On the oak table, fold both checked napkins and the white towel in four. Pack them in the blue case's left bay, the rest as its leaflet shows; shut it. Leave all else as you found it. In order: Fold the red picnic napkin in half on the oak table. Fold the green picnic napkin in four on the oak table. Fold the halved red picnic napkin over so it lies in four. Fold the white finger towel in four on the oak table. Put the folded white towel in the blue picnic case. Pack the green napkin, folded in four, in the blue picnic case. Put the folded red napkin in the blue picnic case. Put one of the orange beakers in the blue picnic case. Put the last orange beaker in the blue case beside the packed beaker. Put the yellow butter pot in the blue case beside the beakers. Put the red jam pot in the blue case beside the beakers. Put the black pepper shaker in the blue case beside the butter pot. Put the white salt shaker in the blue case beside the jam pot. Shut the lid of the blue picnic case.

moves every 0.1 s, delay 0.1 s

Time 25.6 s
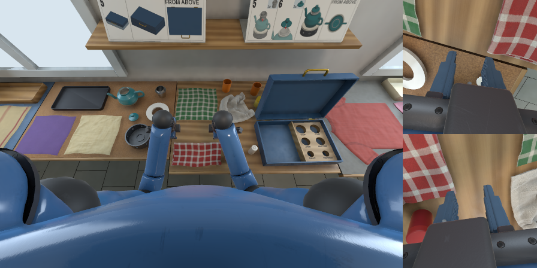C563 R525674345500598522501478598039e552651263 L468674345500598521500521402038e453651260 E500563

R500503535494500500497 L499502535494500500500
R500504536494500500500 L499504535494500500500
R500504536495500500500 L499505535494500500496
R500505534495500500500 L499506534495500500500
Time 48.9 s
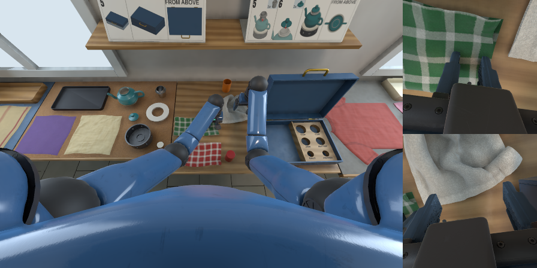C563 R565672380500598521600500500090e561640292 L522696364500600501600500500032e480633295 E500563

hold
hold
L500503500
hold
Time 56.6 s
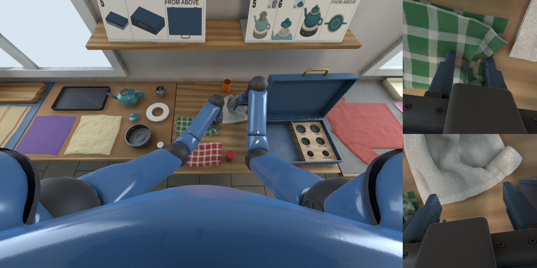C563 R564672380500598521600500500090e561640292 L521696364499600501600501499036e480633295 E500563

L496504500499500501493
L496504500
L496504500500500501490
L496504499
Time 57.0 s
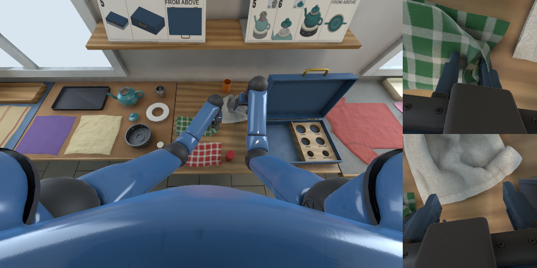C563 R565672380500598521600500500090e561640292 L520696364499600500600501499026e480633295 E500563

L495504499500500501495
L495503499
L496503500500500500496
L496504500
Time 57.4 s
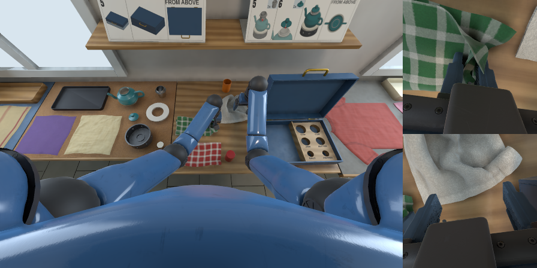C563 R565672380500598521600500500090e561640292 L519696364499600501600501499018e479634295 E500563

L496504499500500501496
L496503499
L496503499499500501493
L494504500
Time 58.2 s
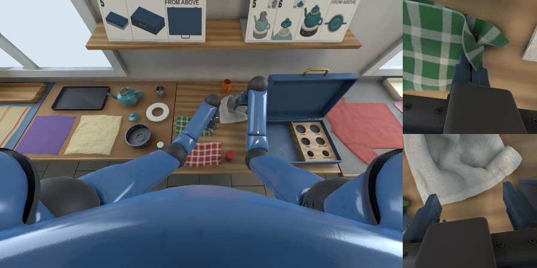C563 R565672380500598521600500500090e561640292 L517696364499600500600501499006e478634294 E500563

L498504499
hold
R500500500
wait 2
L497502499500499499500
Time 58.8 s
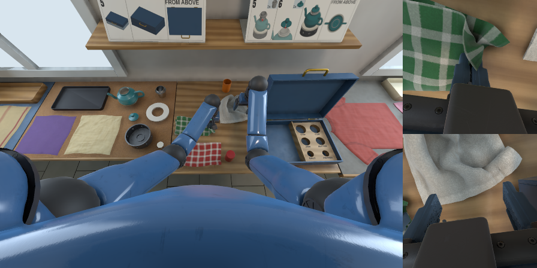C563 R565672380500598521600500500090e561640292 L517696364499600500600501499006e478634295 E500563

L497499499499499498500
L496494499499499498500
L497487500500500498495
L497484500500500498500
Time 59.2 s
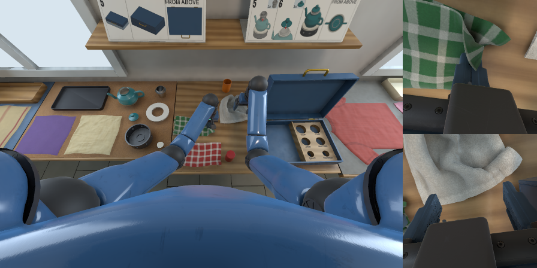C563 R565672380500598521600500500090e561640292 L516693363502600500600498500005e476636293 E500563

L496484499500500498500
L494486499500500497500
L492487500500500496500
L490487500500500495500
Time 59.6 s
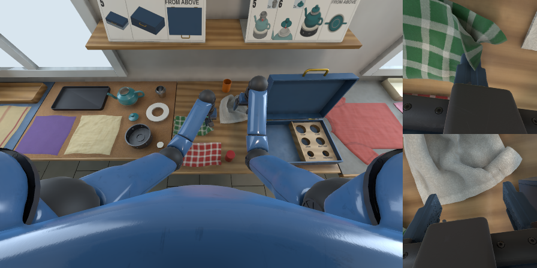C563 R565672380500598521600500500090e561640292 L513687363506600500600494500002e473637292 E500563

L489487500500500495500
L489489500500500496500
L489491500500500496500
L488493500500500495500
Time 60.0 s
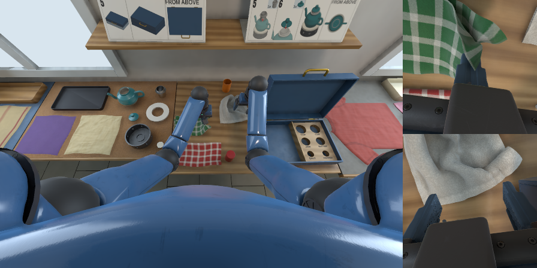C563 R565672380500598521600500500090e561640292 L508682363513599500599487500002e470639291 E500563

L487494500500500494500
L486495500500500494500
L485495500500500494500
L485495499499500495500
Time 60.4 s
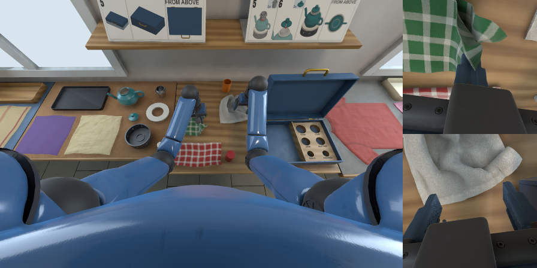C563 R565672380500598521600500500090e561640292 L502680363522597500597478500002e465641289 E500563

L485496499499500495500
L488498500500500495500
L491499500
L495500500500500499500
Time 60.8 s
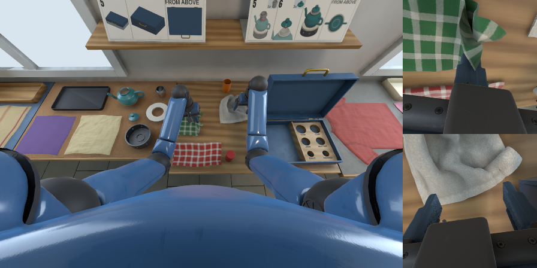C563 R565672380500598521600500500090e561640292 L497679363528596500596472500002e461642288 E500563

hold
L500500500
hold
hold
L497500500500500497500
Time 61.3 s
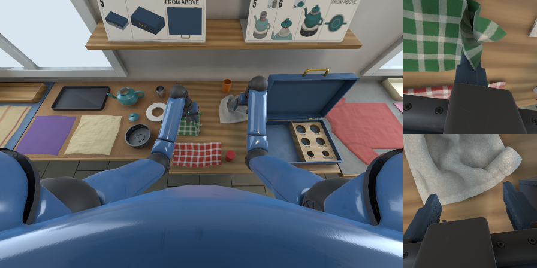C563 R565672380500598521600500500090e561640292 L496679363529596500596471500002e461642288 E500563

L494500500500500495500
L490500500500500493500
L487501500501500491500
L487502500501500490500
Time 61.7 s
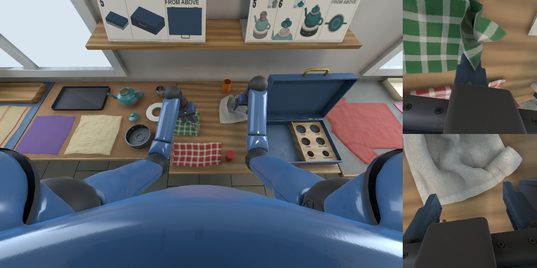C563 R565672380500598521600500500090e561640292 L492679363540592500592460500002e457643286 E500563

L487503500500500491500
L488503500500500491500
L489503500500500490500
L490504500500500490500
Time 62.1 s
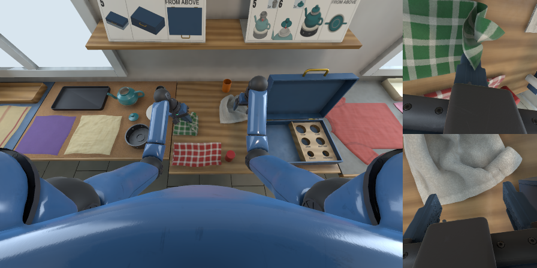C563 R565672380500598521600500500090e561640292 L487681363551586500586449500002e453644285 E500563

L491504500500500491500
L491505500500500491500
L491506500500500491500
L491508500500500490500
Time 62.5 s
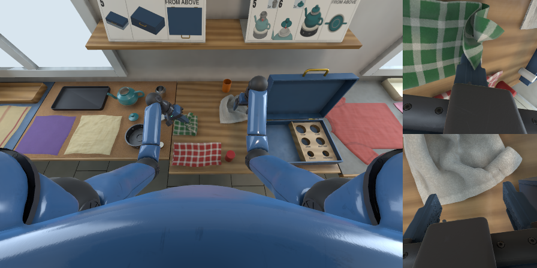C563 R565672380500598521600500500090e561640292 L483683363563578500578437500002e449645284 E500563

L492508500500500490500
L493509500500500491500
L493509500500500491500
L495508500500500492500
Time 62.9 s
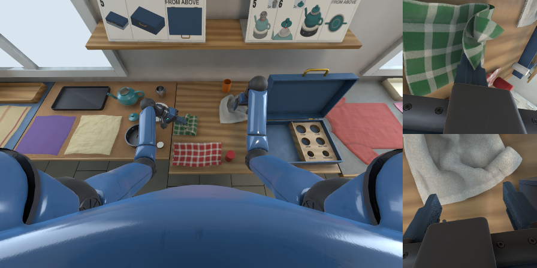C563 R565672380500598521600500500090e561640292 L480687364574568500568426500002e446644284 E500563

L497506499500500495500
hold
L499500500
hold
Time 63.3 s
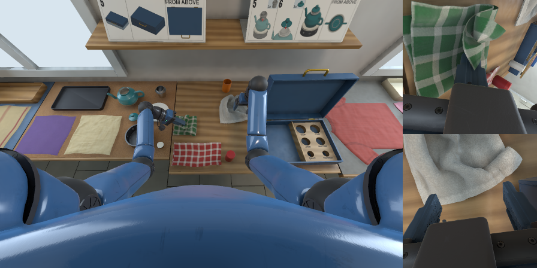C563 R565672380500598521600500500090e561640292 L479688363577564500564423500002e445644285 E500563

hold
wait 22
L500499499500499499512
L499499499500500499535
L495497500
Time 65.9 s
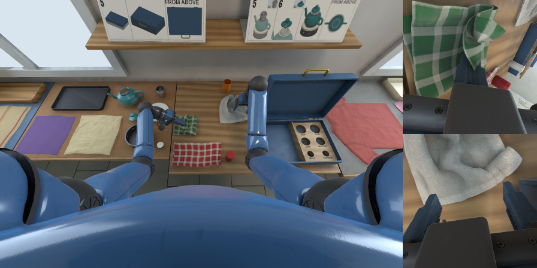C563 R565672380500598521600500500090e561640292 L479688363577564500564423500009e445644284 E500563

L491495500500500500534
L488495500500500502500
L486496500500500504500
L485495500500500505500
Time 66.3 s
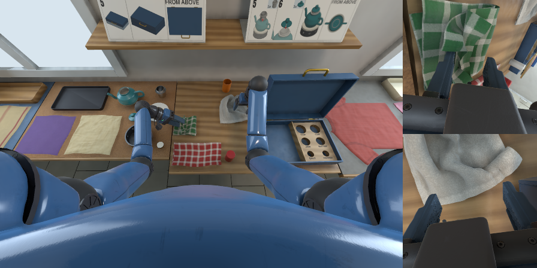C563 R565672380500598521600500500090e561640292 L474687363575566500566425500043e444644285 E500563

L484496500500500506500
L485496500500500506500
L487495499500500506500
L488494500500500508500
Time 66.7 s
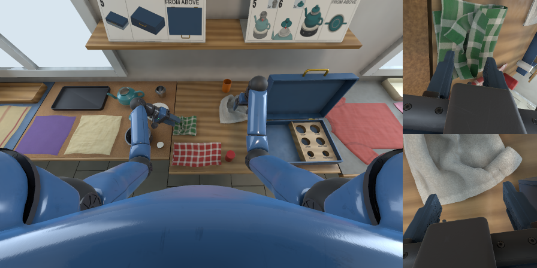C563 R565672380500598521600500500090e561640292 L467684363568574500574432500043e443644285 E500563

L489493500500500511500
L491489500500500513500
L493487499500500514500
L495488500500500512500
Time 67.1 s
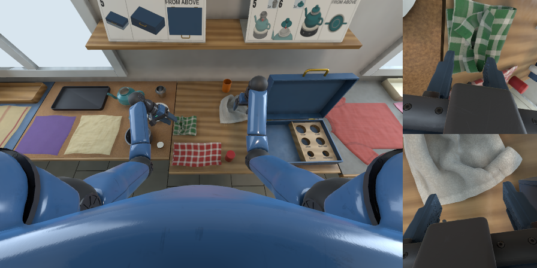C563 R565672380500598521600500500090e561640292 L463680363552585500585448500043e444644285 E500563

L497491500500500508500
L499495500500500504500
hold
hold
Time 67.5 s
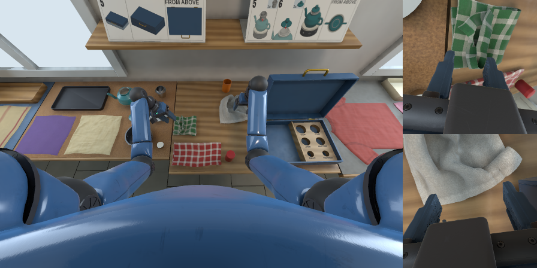C563 R565672380500598521600500500090e561640292 L462678363547588500588453500043e445644286 E500563

L501500500501503501503
L502500500503507503505
L504500499505510505500
L506500499507513506508
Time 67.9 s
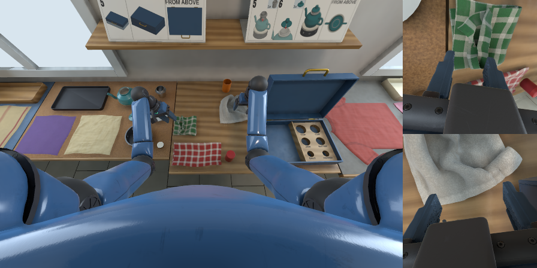C563 R565672380500598521600500500090e561640292 L463678363544590500589456490048e446643286 E500563

L507500500507514506500
L507499500507514507500
L506499500507514507500
L506500499507514506505
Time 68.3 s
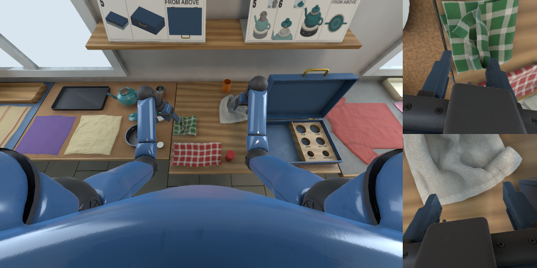C563 R565672380500598521600500500090e561640292 L466678363534594502589468467051e449644285 E500563

L507500500507513506500
L507500500507513507500
L507499500507514507500
L507500499507514506504
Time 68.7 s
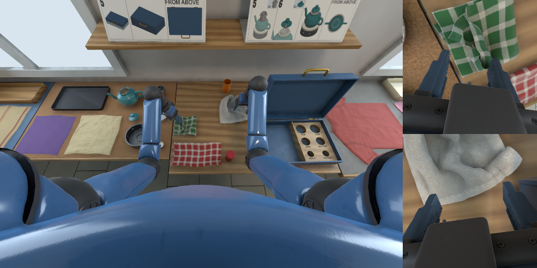C563 R565672380500598521600500500090e561640292 L469678363526597505582481446056e452645284 E500563

L507500500506514506500
L507500500504515506500
L507499500502516505500
L507500500501516504500
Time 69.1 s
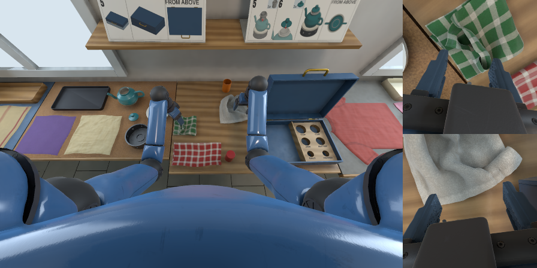C563 R565672380500598521600500500090e561640292 L472678363518598506566493425060e454645284 E500563

L508501500501516504500
L508501499501516505503
L508501499501516505500
L508501500501516505500
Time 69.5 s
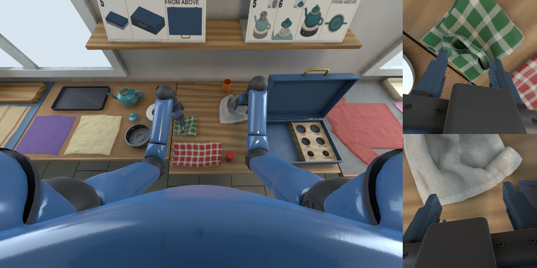C563 R565672380500598521600500500090e561640292 L475679363513599504549497413060e457644285 E500563

L508501500501516504500
L508501500501516504500
L508502500501516505500
L509502500501516505500
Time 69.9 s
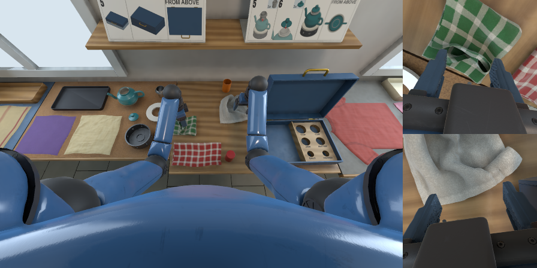C563 R565672380500598521600500500090e561640292 L479679363507600503526501403063e459643286 E500563

L509502499501516504500
L508502499501515504500
L507501500501512504500
L505501500500509503500
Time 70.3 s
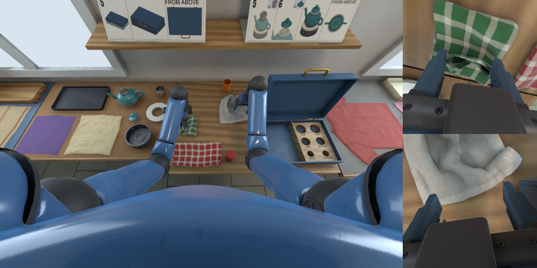C563 R565672380500598521600500500090e561640292 L483680363501600503504503400063e462643287 E500563

L502500500500505501500
L501500500
hold
hold
L502502499500500500503
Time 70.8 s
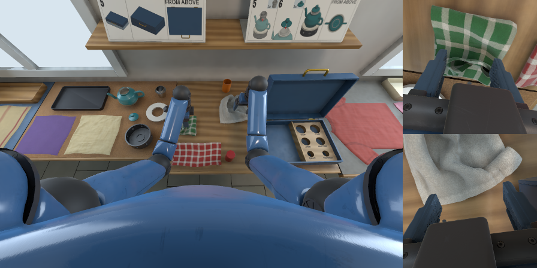C563 R565672380500598521600500500090e561640292 L483681363500600503500503400063e462642287 E500563

L504504499
L506507499499500500500
L507510499498500500500
L505511499
